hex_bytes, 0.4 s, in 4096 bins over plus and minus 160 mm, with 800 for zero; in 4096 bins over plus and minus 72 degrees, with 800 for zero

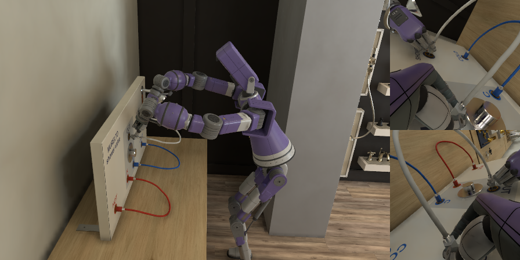R -258 720 1723, -55 81 21, 2 26 -97, 9, tips 17 28 124, 16 58 126, 6 45 63, -10 43 56. L -270 720 1487, -51 86 -6, -3 -9 -100, 7, tips 16 -31 124, 16 -62 126, 6 -46 62, -10 -43 56. Base. Camera 1875, 1 42 91, 100 -3 0

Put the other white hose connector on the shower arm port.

89180579F81A7FF82ADB87FB7C98017FA85D7FC8008008008007F38198A08007A28037FF807DF37F78378027F67BD7F780080081380080D819804800800
